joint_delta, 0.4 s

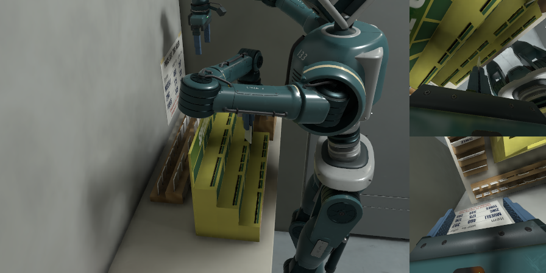R joints 109 46 -93 86 103 -102 41, 499 -261 347, -1 0 -100, 0 100 0, 110. L joints 104 28 -96 135 100 -86 -127, 265 79 236, 0 7 -100, -79 -61 -4, 2. Torso joints 493. Base. Camera 68 1135 922, 25 -79 -56, -96 -27 -6

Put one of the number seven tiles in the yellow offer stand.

L397452368550311544328498 B500500500
